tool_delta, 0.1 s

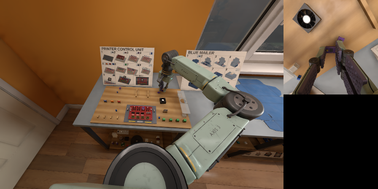R 157 502 506, 1 100 0, -73 0 68, 20. Base. Head 4 48. Camera 568, 0 74 67, 100 0 0

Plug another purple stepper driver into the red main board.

R552494491499501527480 B500500500
